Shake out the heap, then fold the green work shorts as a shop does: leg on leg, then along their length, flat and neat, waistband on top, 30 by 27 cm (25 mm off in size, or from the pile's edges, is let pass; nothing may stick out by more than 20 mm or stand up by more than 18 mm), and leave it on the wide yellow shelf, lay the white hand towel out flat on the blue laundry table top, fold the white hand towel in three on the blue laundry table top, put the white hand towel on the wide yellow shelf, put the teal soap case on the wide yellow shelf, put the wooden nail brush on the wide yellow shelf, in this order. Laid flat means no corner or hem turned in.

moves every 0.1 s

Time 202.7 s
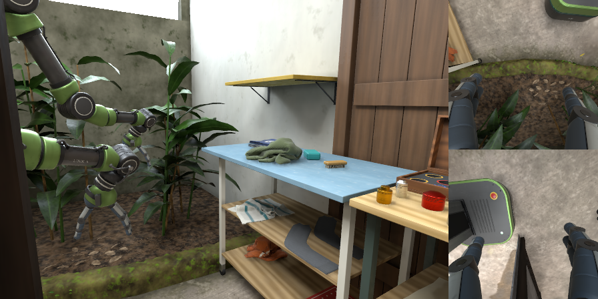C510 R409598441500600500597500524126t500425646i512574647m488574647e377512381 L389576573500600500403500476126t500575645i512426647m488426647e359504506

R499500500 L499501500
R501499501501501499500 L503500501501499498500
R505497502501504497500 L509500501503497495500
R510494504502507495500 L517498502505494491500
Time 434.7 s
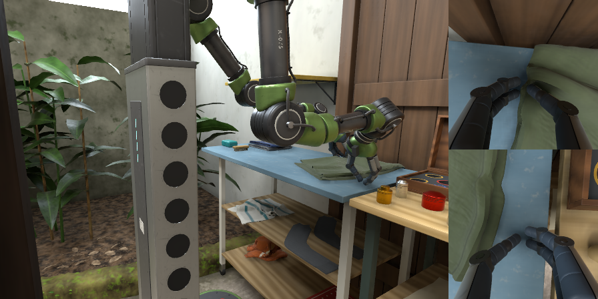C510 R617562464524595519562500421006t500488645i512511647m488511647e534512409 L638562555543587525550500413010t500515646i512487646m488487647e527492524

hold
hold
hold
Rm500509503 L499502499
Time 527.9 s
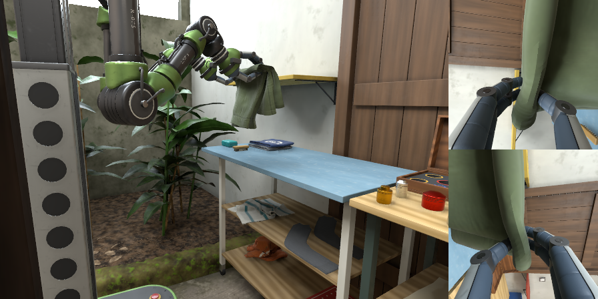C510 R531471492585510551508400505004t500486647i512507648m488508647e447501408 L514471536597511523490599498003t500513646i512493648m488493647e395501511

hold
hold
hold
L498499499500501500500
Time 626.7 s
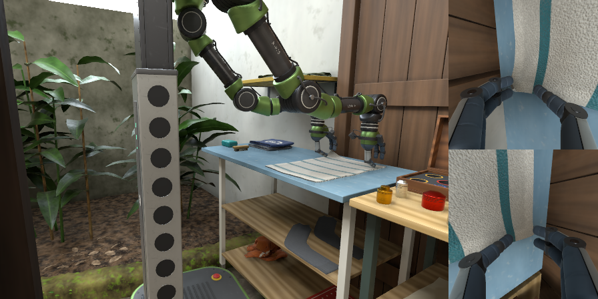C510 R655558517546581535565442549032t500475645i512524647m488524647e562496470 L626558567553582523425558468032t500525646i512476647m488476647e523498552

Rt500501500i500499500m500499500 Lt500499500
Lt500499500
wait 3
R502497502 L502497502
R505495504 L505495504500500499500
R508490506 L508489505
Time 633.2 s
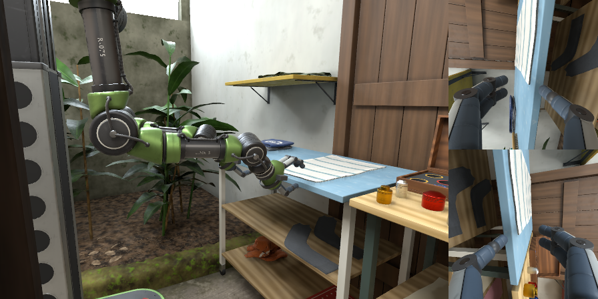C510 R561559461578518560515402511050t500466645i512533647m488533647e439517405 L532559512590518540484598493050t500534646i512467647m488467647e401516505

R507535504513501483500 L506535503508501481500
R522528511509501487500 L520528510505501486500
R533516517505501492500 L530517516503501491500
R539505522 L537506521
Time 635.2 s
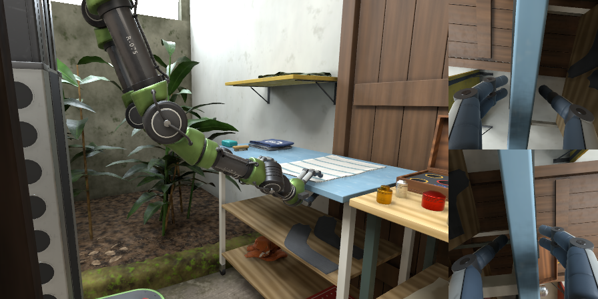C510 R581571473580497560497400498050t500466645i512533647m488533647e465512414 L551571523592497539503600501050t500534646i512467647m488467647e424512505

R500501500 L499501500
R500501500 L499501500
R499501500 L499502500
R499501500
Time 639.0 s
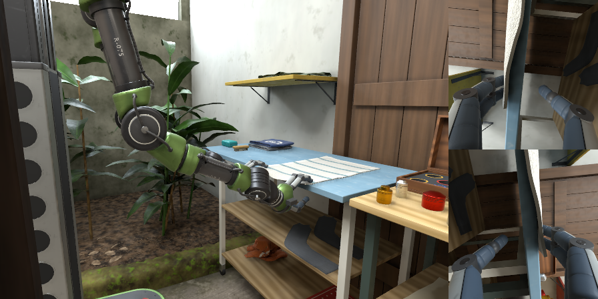C510 R570573466580496560497400498051t500466645i512533647m488533647e453515409 L541573517592496539503600501051t500534646i512466647m488466647e415514504

R488497494i500493499 L488497495m500506498
R488496494m500495499 L488496495
R488496494 L488496494
R490495495500499500500i500498499m500498499 L491495495
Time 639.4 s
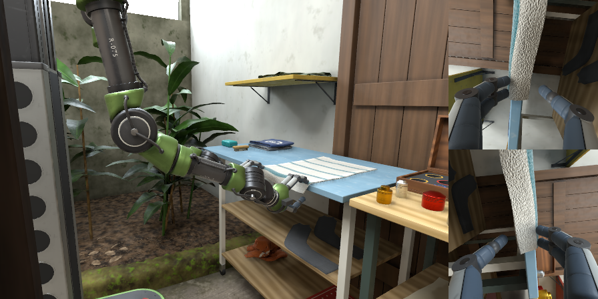C510 R566572464580497560497400498046t500466645i512528646m488529646e448516408 L537572515592497539503600501045t500534646i512472645m488471645e410515504

Ri500503500m500502500 L494497497i500497501m500498501
Ri500505501m500504501 Li500495501m500496501
R499499500i500505501m500504501 Li500495501
Lm500497501
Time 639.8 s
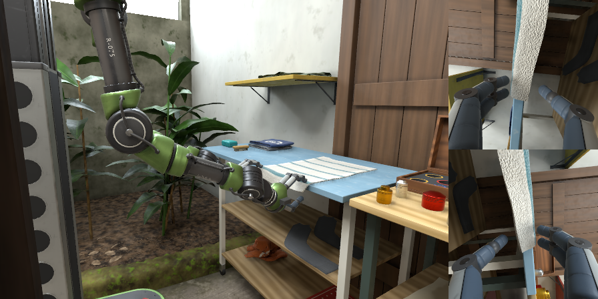C510 R565572463579497561498400498048t500466645i512531646m488531646e447516407 L536572514592497539503600501048t500534646i512469646m488469646e408516504

Ri500502500
Rm500501500
hold
L499499500
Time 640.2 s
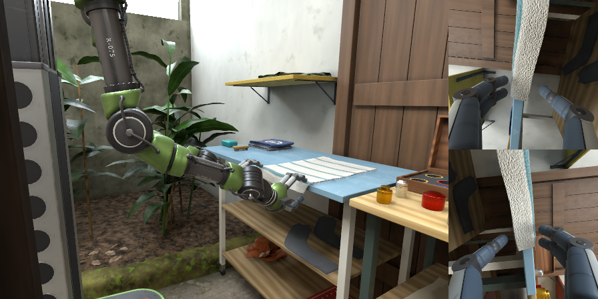C510 R565571463579497561498400498050t500466645i512533646m488533646e447516407 L536572514592497539503600501050t500534646i512468646m488467647e408516504

hold
hold
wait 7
R501499501500501500500 L501498501
R504498502 L504498502
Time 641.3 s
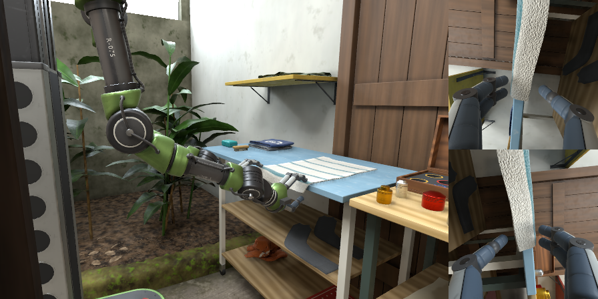C510 R565571463580497560498400498050t500466645i512533646m488533646e447516407 L536571514592497539503600501050t500534646i512468646m488467647e408516504

R506497504 L506497503
R506497504 L506497504
L504497503
R501499501
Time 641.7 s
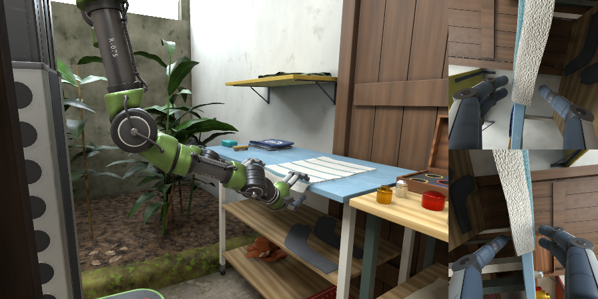C510 R567571465580497560498400498050t500466645i512533646m488533646e449516408 L538571515592497539503600501050t500534646i512468646m488467647e410515504

hold
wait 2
R499497500500500499500t500504500i500496500m500496500 L499498500t500496500i500504500m500504500
R499495500t500505500i500495500m500495500 L499496499t500495500i500505500m500505500
R498493500 L498494499t500495500m500505500
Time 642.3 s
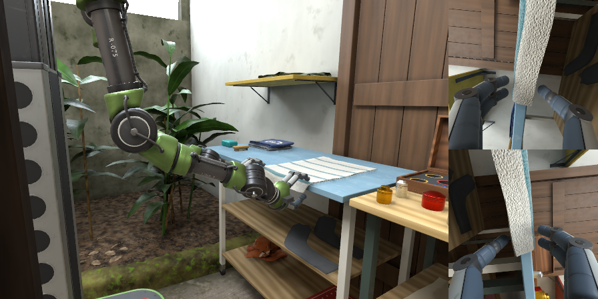C510 R568570465580496560497400498045t500468645i512531647m488530647e449516408 L538570515592497539503600502045t500532646i512470646m488469647e410515504

R497492499t500505500i500495500m500495500 L497493498t500495500i500505500m500505500
R495492498t500505500i500495500m500495500 L495493498t500495500i500504500m500505500
R494493497i500495500m500495500 L494493497t500495500i500504500m500505500
R494494496t500504500i500495500m500495500 L493494497t500495500i500504500m500505500
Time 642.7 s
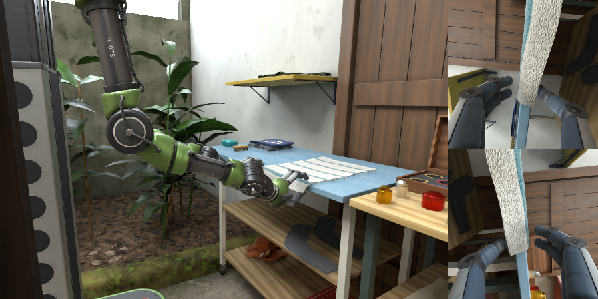C510 R566568464580496560497400498034t500474645i512525646m488525646e446516407 L537568514592497539503600501034t500526646i512475646m488475647e408516504

R494494496t500504500i500495500m500495500 L493495497t500495500i500504500m500505500
R493496497t500504500i500495500m500495500 L494496497t500495500i500504500m500505500
R493496497t500504500i500495500m500495500 L494496497t500495500i500504500m500505500
R494497498t500504500i500495500m500495500 L495496497t500495500i500504500m500505500
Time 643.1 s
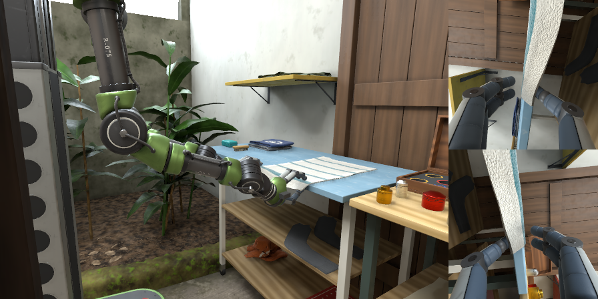C510 R564567463580497560497400498024t500478645i512520646m488519646e443516406 L535567513592497539503600501023t500520646i512479646m488481647e405516504

R496497498t500504500i500495500m500495500 L495498498t500495500i500504500m500505500
R497498498t500504500i500495500m500495500 L496498498t500495500i500504500m500505500
R497499499t500504500i500495500m500495500 Lt500495500i500504500m500505500
R498500499t500504500i500495500m500495500 L498500499t500495500i500504500m500505500
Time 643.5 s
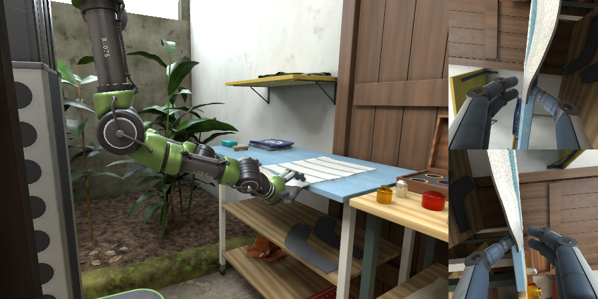C510 R563566462580496560497400498014t500483645i512514647m488514647e442516406 L534566513592497539503600501012t500514646i512484646m488486647e404516505

Rt500504500i500495500m500495500 Lt500495500i500504500m500505500
R499500500t500504500i500495500m500495500 Lt500495500i500504500m500505500
Rt500504500i500495500m500495500 Lt500495500i500504500m500505500
Rt500504500i500495500m500495500 Lt500495500i500504500m500506500
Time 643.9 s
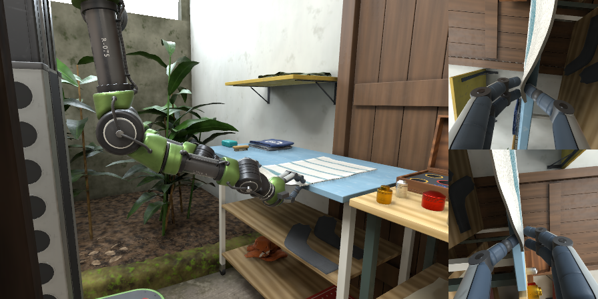C510 R563566462580496560497400498004t500487645i512509647m488508647e442516406 L534566513592497539503600501002t500509646i512488646m488491647e404516505

Rt500504500i500495500m500495500 Lt500494500i500504500m500506500
Rt500504500i500495500m500495500 Lt500494499i500505500m500507499
Rt500505500i500494500m500494500 Lt500493499i500505500m500508499
Rt500506500 Lt500498498i500506499m500504498
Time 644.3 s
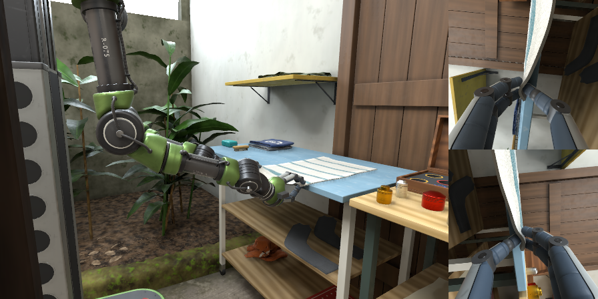C510 R563566462580496560497400498000t500489646i512505647m488505647e442516406 L534566513592497539503600501000t500507647i512491647m488492649e404516505

Rt500506498i500495498m500495498 Li500507499
Rt500517492i500486493m500486493 Lt500497498i500507499
Rt500526485i500478488m500479488 Li500507499
Rt500528483i500476487m500477487 Lt500493497i500505498m500506498
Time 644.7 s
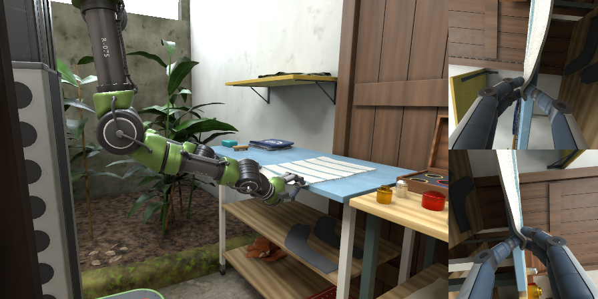C510 R563566462580496560497400498000t500491646i512504648m488504648e442516406 L534566513592497539503600501000t500509647i512494648m488493648e404516505

Rt500527484 Lt500483492i500512494m500514494
Lt500474486i500519490m500520490
Lt500472483i500521488m500522488
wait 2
R494498497 L494498497499500500500
R489495494499500501500 L489496494499500501500
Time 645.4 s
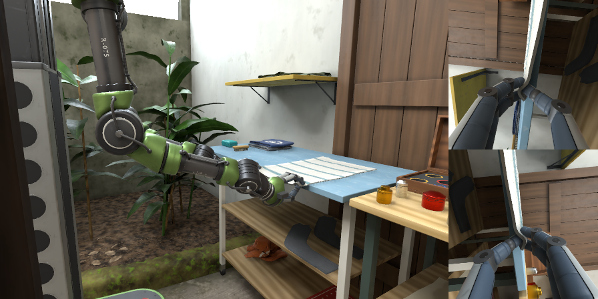C510 R563566462580496560497400498000t500492646i512503647m488503647e442517406 L534566512592497539503600501000t500507646i512495647m488496647e404516505

R481491490499500502500 L482491490499500502500
R477486487498500503500 L478486488499500503500
R475482486496500507500 L475481487497500507500
R476477487493500510500 L476477487495500511500
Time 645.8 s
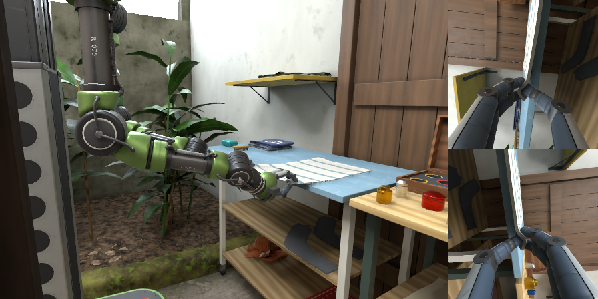C510 R555562458580503560503400502000t500492646i512503647m488503647e432517403 L526561508592503539497600498000t500507646i512495647m488496647e396517506

R479474488491500511500 L479474488494500513500
R481473488491500511500 L481473489494500512500
R482472489492500510500 L482472489495500511500
R483472490494500508500 L482472489496500510500
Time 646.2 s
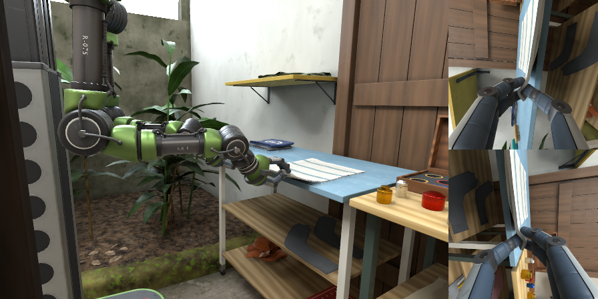C510 R548553454578520559516402512000t500492646i512503647m488503647e425516401 L519552504590520538482598492000t500507646i512495647m488496647e390517508

R485476492495500507500 L484476491497500508500
R488481493496500505500 L488481494498500506500
R493488496 L493489497
hold
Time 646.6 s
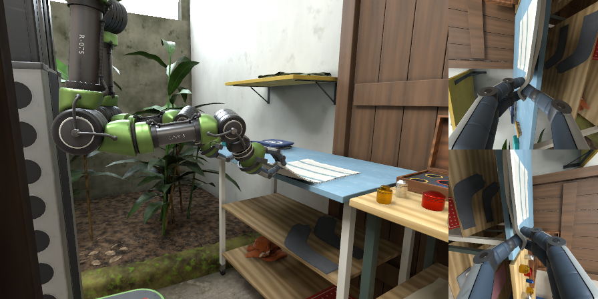C510 R544547451577527558522404516000t500492646i512503647m488503647e422516400 L515547502589527538475596489000t500507646i512495647m488496647e388516508

R499498500
L499499500500500500500
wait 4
R496497498 L497497498
R493495496 L494495497
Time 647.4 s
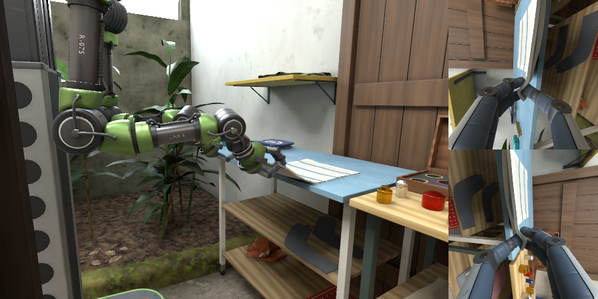C510 R544546451577527558522404516000t500492646i512503647m488503647e422515400 L515547502588527538475596489000t500507646i512495647m488496647e388516508

R493495496 L494495497
hold
hold
R500499500
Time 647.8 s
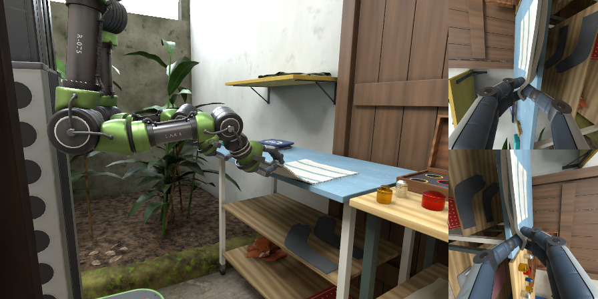C510 R543545450577527558522404516000t500492646i512503647m488503647e420515400 L514545501589527538475596489000t500507646i512495647m488496647e387516509

hold
hold
hold
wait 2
R503498502499500501500 L503498502499500501500
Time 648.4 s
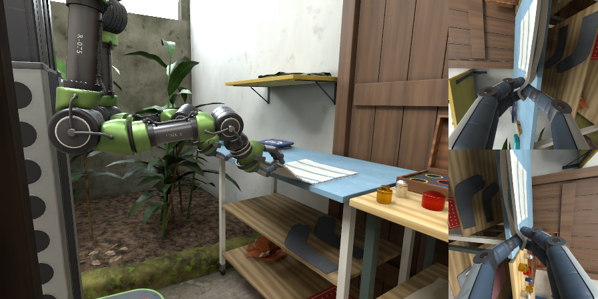C510 R543545450577527558522404516000t500492646i512503647m488503647e420515400 L514545501589527538475596489000t500507646i512495647m488496647e387516509

R507496505498500503500 L507496504499500503500
R514495509496500505500 L514495508498500505500
R519495511495500506500 L519494511497500507500
R522496513495500507500 L522495513497500508500
